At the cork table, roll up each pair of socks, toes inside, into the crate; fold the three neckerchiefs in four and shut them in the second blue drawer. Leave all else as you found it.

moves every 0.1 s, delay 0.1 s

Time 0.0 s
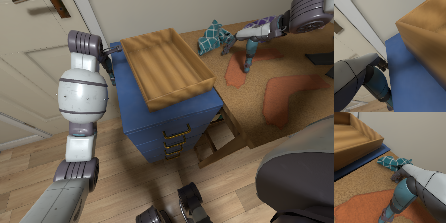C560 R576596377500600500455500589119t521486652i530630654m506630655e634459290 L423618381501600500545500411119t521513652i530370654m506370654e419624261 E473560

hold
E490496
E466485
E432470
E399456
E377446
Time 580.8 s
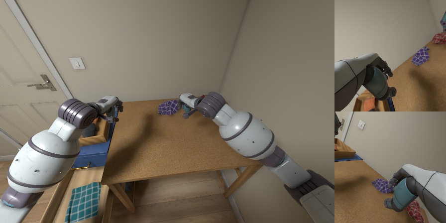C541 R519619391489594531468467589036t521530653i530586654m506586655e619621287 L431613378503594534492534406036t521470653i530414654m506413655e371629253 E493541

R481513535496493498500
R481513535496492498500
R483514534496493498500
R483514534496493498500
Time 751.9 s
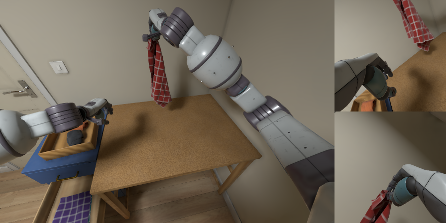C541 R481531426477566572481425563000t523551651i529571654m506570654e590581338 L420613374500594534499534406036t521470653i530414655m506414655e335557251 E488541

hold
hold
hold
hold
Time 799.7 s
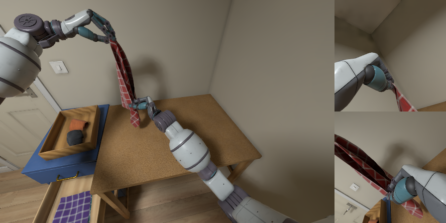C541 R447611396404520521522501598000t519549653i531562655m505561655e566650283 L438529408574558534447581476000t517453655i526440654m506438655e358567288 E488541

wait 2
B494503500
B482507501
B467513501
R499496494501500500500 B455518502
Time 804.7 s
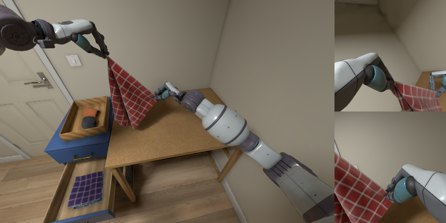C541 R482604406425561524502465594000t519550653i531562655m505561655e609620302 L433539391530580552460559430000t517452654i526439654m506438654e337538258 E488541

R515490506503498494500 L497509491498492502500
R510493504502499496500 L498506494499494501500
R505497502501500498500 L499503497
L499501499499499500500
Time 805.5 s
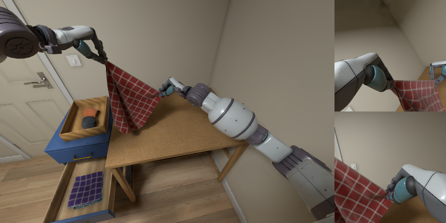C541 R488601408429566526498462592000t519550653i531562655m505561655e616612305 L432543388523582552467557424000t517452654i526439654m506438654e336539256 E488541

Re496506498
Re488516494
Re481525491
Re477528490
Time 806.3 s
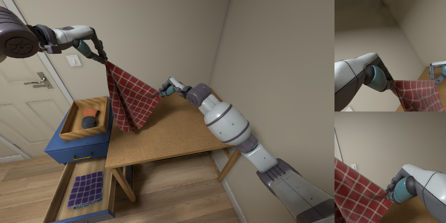C541 R488600408429566526498462592000t519550653i531562655m505561655e604626299 L432543388523582552467557424000t517452654i526439654m506438654e336539256 E488541

hold
hold
hold
hold
hold
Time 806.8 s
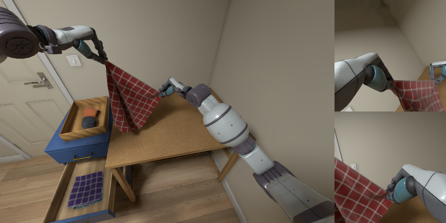C541 R488601409429566526498462592000t519550653i531562655m505561655e601629298 L432543388523582552467557424000t517452654i526439654m506438654e335539256 E488541

hold
R505495502501499497500 L501505497499497500500
R510490504503498494500 L502510494499493500500
R516484507504498492500 L503515490499490501500
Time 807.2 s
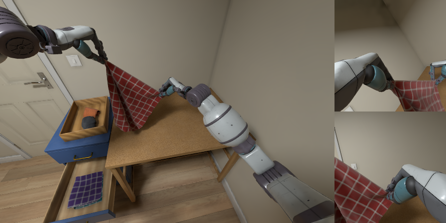C541 R489600409430567526497461592000t519550653i531562655m505561655e602628299 L432544387522583552468556424000t517452654i526439654m506438654e336539256 E488541

R518483507505498491500 L504518489499487501500m500508496
R520480508506498489500 L504519488498486501500
R518481507506497489500 L504520489498486501500e503505508
R517481506505497489500 L503519490498486501500
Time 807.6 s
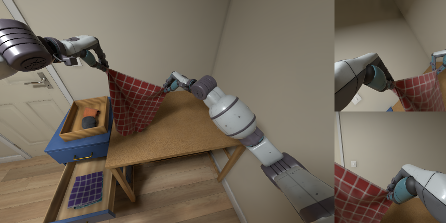C541 R496594412438573529489456589000t519550653i531561655m505561655e609620303 L433551383513584553481555418000t517452654i526439654m506439654e336543256 E488541

R516483505505498489500 L503520491498486501500
R515481504506498490500 L504518491498486501500
R513482503506498490500 L505518491499486501500
R513483502505498489500 L506518491499486500500
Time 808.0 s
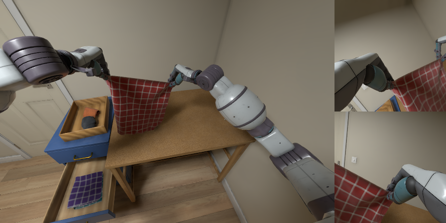C541 R503586414449579533479451585000t519550653i531561655m505561655e615610307 L433558379502585553497553415000t517452654i526439654m506439654e338545261 E488541

R512484502505497488500 L508519492499486500500
R512484502506497489500 L510517494500486501500e515505527
R512484502506498489500 L512517495500486501500e518505531
R511485501506498489500 L514517495500486501500e520506533
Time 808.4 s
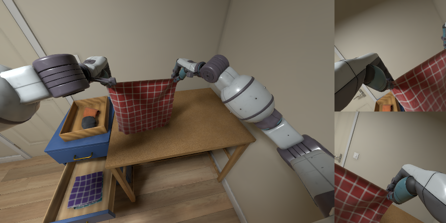C541 R508580415461584538469449580000t519550653i531561655m505561655e619602310 L436566376492585552514552416000t517452655i526439654m506439654e342548269 E488541

R510486501506498489500 L514518495499486501500
R507488500505498491500 L512512497500489501500
R504492500503498494500 L509508498500492501500
R502496500502499497500
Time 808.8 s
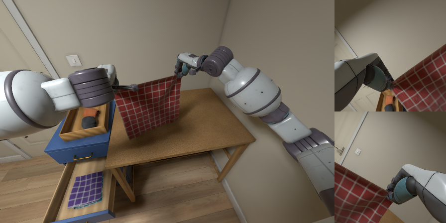C541 R513575415472585544459448575000t519550653i531561655m505561655e622596312 L441572374483585550529553420000t517452655i526439654m506440654e350551281 E488541

L501501499499498501500
hold
hold
R500500500
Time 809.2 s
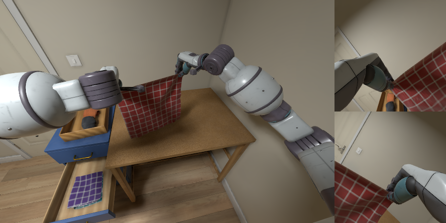C541 R513573415474585545457448574000t519550653i531561655m505561654e622595313 L442573374480585549531552421000t517452655i526439654m506440654e353552285 E488541

hold
E504500
E514500
E521500
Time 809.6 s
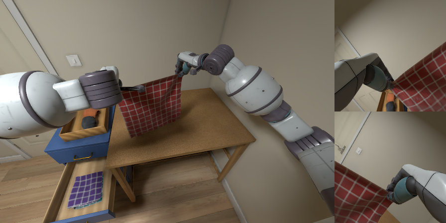C541 R514573415474585545457448574000t519550653i531561655m505561654e622595312 L442573374480585548531552421000t517452655i526439654m506440654e353552285 E489541

E519500
hold
hold
hold
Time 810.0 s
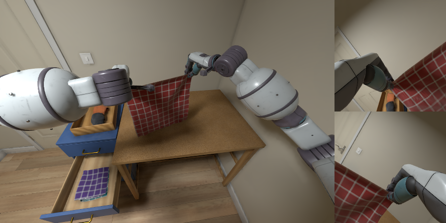C541 R527573413477585547463448577000t519550653i531561655m505561654e628595303 L453573377484585550525552419000t517452655i526439654m506440654e357552295 E493541

hold
hold
hold
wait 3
R498507500499500499500 L498508501499499499500
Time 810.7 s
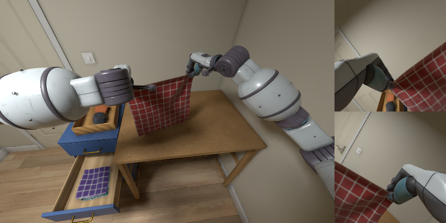C541 R528573413478585547463448577000t519550653i531561655m505561654e628595302 L453573378484585550525552418000t517452655i526439654m506440654e357552296 E493541

R496515501498500499500 L497516501498498499500
R494523502497500498500 L494524503497497499500
R493523504497500498500 L493524505497497498500e498509497
R491520507497500498500 L492521508497498498500e497505496
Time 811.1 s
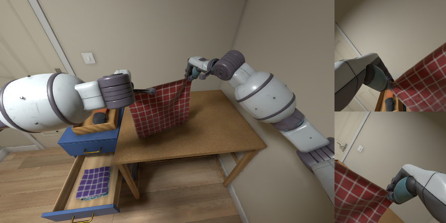C541 R526580414479587545462451578000t519550653i531561655m505561655e627596302 L452580379484587547528550418000t517452655i526439654m506440654e357555296 E493541

R490516511496500499500 L491516511497499498500
R489512517496500499500 L489512517496499499500
R488510523497500498500 L487510523496500499500
R487509528497500498500 L487509528497500499500
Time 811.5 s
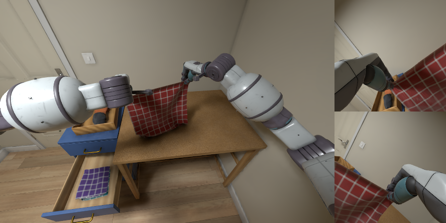C541 R522586419481590540461455581000t519550653i531561655m505561655e622598306 L448586384485589542530545416000t517452655i526439654m506440654e356557295 E493541

R488510530497500498500 L487510529497500498500e499500499
R488511527497500499500 L488511527497500498500e500499500
R489511524498500499500 L488512525498500499500e500501500
R490513522498500499500 L489514522498500499500e501504500
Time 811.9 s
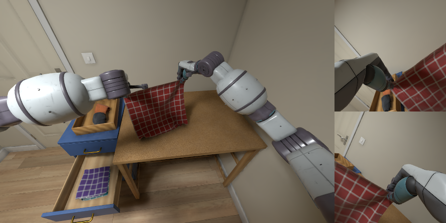C541 R517591430483592536460460583000t519551653i531561655m505561655e613597314 L443591395487592538531540414000t517452655i526439654m506440654e357558294 E493541

R490514522 L489515522498500499500e501505501
R489515522499500499500 L489515522498500499500e502505501
R490518521498501498500 L489518521498500499500e502506502
R490515522 L490516521498500499500e503505502
